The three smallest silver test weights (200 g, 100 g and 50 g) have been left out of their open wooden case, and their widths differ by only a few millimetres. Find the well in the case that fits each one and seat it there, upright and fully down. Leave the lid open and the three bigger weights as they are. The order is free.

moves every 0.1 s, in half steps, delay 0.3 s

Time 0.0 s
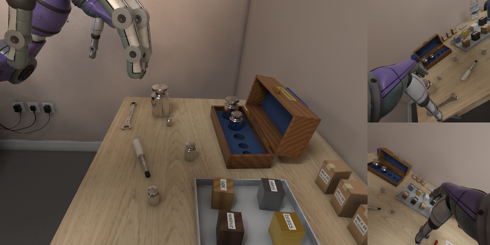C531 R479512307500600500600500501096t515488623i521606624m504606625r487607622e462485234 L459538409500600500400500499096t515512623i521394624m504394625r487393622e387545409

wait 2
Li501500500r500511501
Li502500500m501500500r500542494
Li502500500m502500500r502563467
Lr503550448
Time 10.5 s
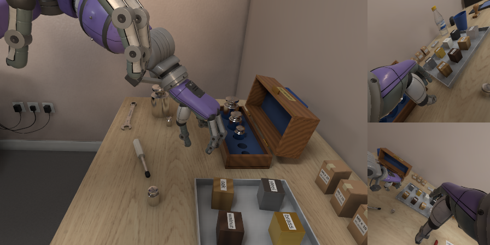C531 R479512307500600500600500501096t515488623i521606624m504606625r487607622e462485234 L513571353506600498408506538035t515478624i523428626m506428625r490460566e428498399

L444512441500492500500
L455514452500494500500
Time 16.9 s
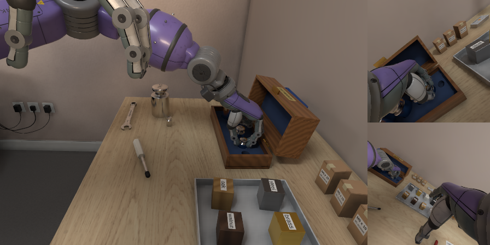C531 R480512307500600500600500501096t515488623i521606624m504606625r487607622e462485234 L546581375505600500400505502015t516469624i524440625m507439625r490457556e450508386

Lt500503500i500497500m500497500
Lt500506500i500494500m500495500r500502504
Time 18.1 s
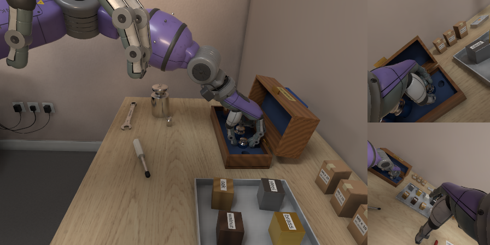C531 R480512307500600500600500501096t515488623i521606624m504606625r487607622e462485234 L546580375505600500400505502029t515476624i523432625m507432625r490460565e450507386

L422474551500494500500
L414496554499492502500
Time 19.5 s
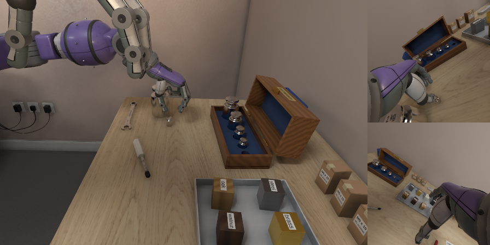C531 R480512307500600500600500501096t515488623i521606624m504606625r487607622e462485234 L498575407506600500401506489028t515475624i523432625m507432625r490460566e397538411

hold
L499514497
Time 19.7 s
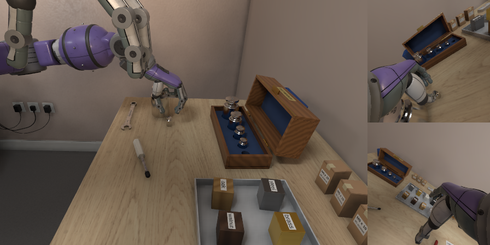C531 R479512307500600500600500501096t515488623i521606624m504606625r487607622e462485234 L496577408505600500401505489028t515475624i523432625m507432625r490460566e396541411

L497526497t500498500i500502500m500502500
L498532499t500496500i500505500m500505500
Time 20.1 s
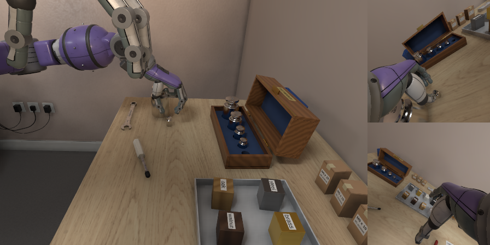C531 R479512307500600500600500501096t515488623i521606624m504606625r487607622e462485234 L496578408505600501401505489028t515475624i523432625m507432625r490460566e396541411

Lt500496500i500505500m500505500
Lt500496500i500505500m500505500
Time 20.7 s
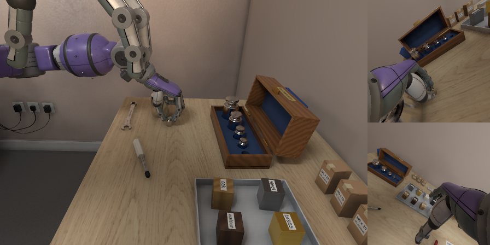C531 R479512307500600500600500501096t515488623i521606624m504606625r487607622e462485234 L496583408505600501401505489013t515468624i524440625m507440625r490460566e395543410

Lt500493498i499502499m499503498r500500498
Lt501490498r500500497
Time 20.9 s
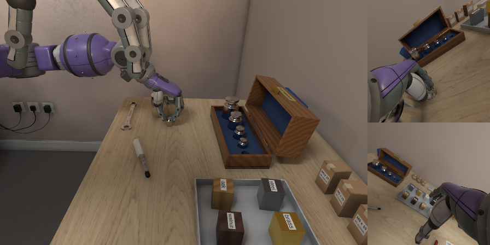C531 R479512307500600500600500501096t515488623i521606624m504606625r487607622e462485234 L496583408505600501401505489010t516467625i524443626m507442626r490460566e395543410

Lt501493498r500500497
Lr500500497
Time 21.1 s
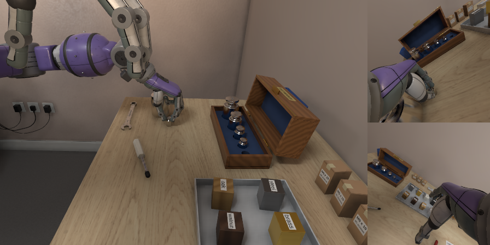C531 R479512307500600500600500501096t515488623i521606624m504606625r487607622e462485234 L496583408505600501401505489010t515468625i524444626m506442625r490460566e395543410

Li500503499m500504499r500500497
Lt500495499r500500497
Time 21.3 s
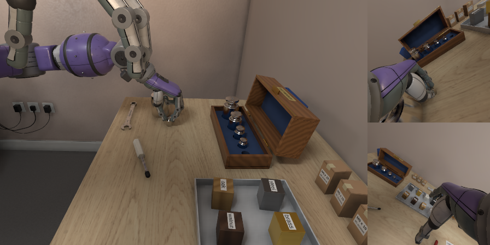C531 R480512307500600500600500501096t515488623i521606624m504606625r487607622e462485234 L496583408505600501401505489008t515466624i523443626m506442625r490459564e395543410

hold
L500498500t500494499r500499498
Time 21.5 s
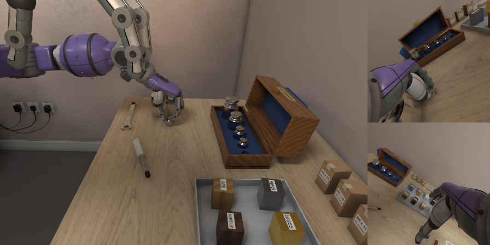C531 R479512307500600500600500501096t515488623i521606624m504606625r487607622e462485234 L496583408505600501401505489008t516466624i523443626m506442625r490459563e395543410

L501488498i499503499r500499498
L507476494t500493498
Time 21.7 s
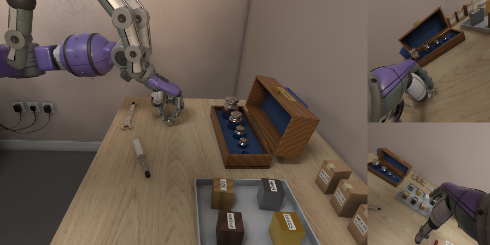C531 R480512307500600500600500501096t515488623i521606624m504606625r487607622e462485234 L496583408505600501401505489008t516466624i524443626m506442625r490459561e395543410

L524464482r500499499
L540458469501498498500m500504498r500499499
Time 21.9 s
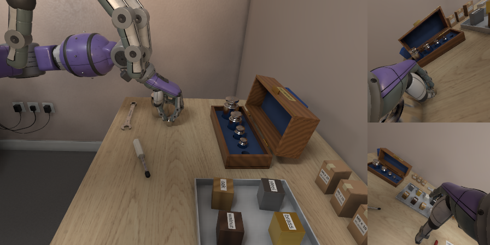C531 R480512307500600500600500501096t515488623i521606624m504606625r487607622e462485234 L496583408505600501401505489008t516466624i524444625m506443626r490459560e395543410

L546462465e549334500
L550470462500496500500t500492498i499504499r500499499e562348484
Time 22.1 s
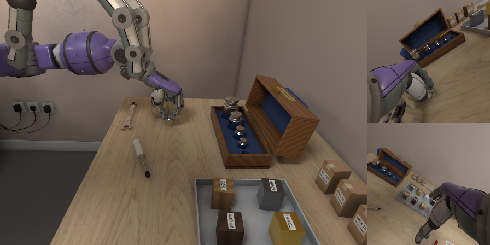C531 R479512307500600500600500501096t515488623i521606624m504606625r487607622e462485234 L496581407505600501401505489008t516466624i524444625m506443626r490458558e396542410

L554480455
L566480447498498499500r500500499
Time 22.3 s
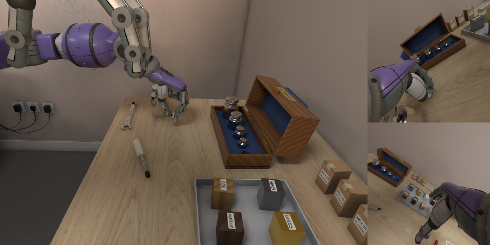C531 R479512307500600500600500501096t515488623i521606624m504606625r487607622e462485234 L500577404505600501401505488008t515466624i524444625m506443626r490458558e400531412

L576478440498498499500
L580480433500496500500
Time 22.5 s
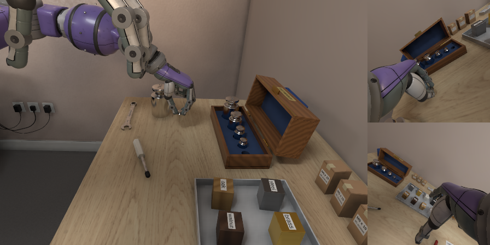C531 R479512307500600500600500501096t515488623i521606624m504606625r487607622e462485235 L505573400505600502401505487008t515466624i524444625m506443625r490457557e406513410

L580484435501496498500
L582486436
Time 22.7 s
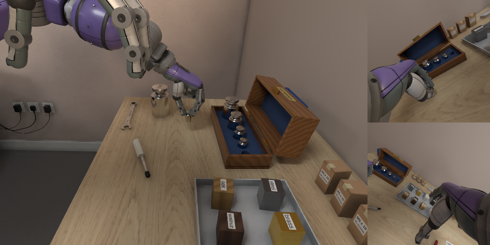C531 R479512307500600500600500501096t515488623i521606624m504606625r487607622e462485234 L512571395505600501401505486008t515466624i523444626m506442626r490457557e415504406

L580492435501498498500
L576504438500496500500
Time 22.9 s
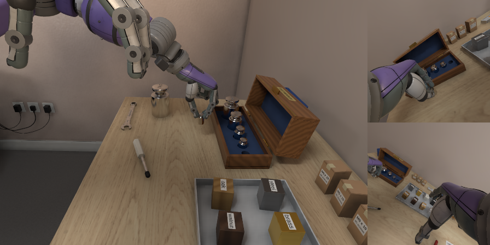C531 R480512307500600500600500501096t515488623i521606624m504606625r487607622e462485234 L521569388504600501401504485008t515466624i523444626m506442626r490457556e425498400

L570514444e569524452
L553528459499498497500e550540472
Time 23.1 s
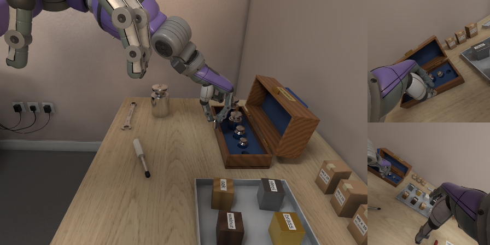C531 R479512307500600500600500501096t515488623i521606624m504606625r487607622e462485234 L530567381505600501401505484008t515466624i523444626m506442626r490457556e434495393

L533536477e535544488
L518534488e522532494
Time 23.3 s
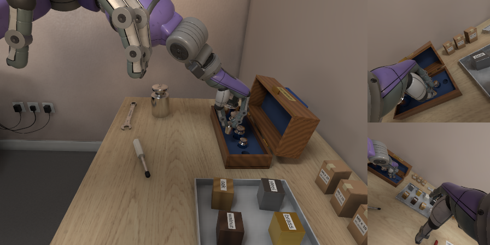C531 R479512307500600500600500501096t515488623i521606624m504606625r487607622e462485234 L538568374504600501402504483008t515466624i523444626m506442626r490457556e443495387

L506526496e508520501
L500516500e503512503
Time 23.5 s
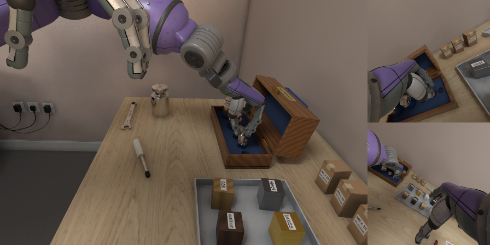C531 R480512307500600500600500501096t515488623i521606624m504606625r487607622e462485234 L544570368504600501402504482008t515466624i523444626m506442626r490457556e449499383

Le501506503
hold
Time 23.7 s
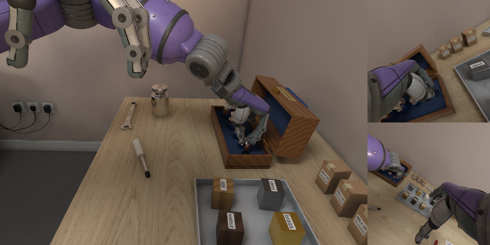C531 R480512307500600500600500501096t515488623i521606624m504606625r487607622e462485234 L546574367505600501402505482008t515466624i523444626m506442626r490457556e451503382

hold
hold
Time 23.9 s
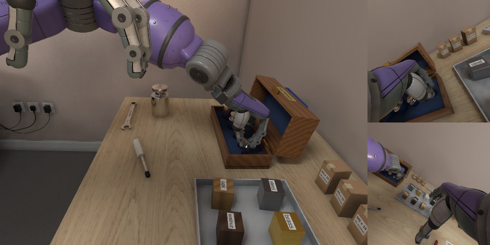C531 R480512307500600500600500501096t515488623i521606624m504606625r487607622e462485234 L546576367505600501402505482008t515466624i523444626m506442626r490457556e451504382

L500500500
hold
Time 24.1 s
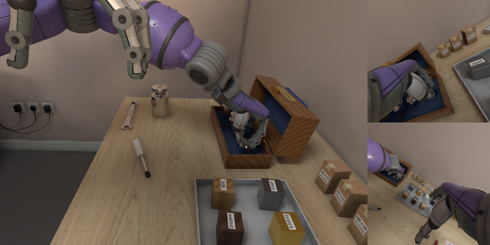C531 R480512307500600500600500501096t515488623i521606624m504606625r487607622e462486234 L546576367505600501402505482008t515466624i523444626m506442626r490457556e451504383

L502502501
L502504501
L500508500
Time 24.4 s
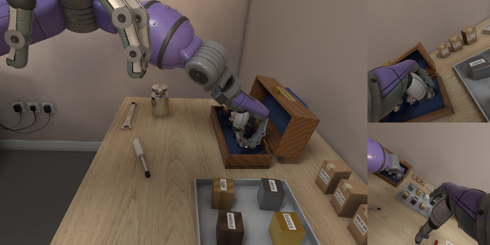C531 R480512307500600500600500501096t515488623i521606624m504606625r487607622e462485234 L546576367505600501402505482008t515466624i523444626m506442626r490457556e451504383

L500510500
L500512500
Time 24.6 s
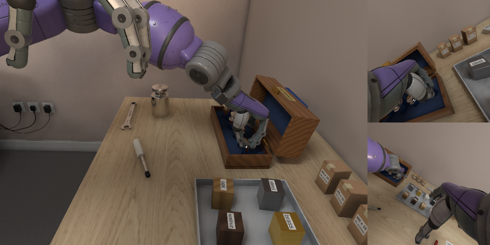C531 R479512307500600500600500501096t515488623i521606624m504606625r487607622e462485234 L546576367505600501402505482008t515466624i523444626m506442626r490457556e451504383

L500512500
L500512500
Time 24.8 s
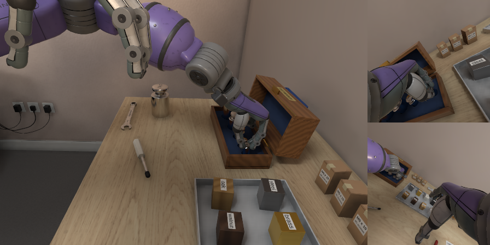C531 R480512307500600500600500501096t515488623i521606624m504606625r487607622e462485234 L546577367505600501402505482008t515466624i523444626m506442626r490457556e452505383

L500510500
L500510500
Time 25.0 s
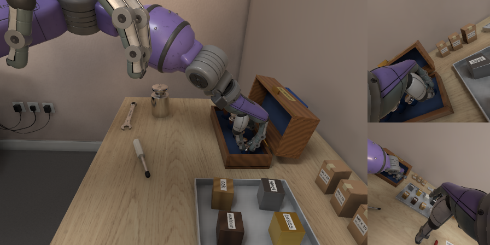C531 R480512307500600500600500501096t515488623i521606624m504606625r487607622e462485234 L546579367505600501402505482008t515466624i523444626m506442626r490457556e452505382

hold
hold
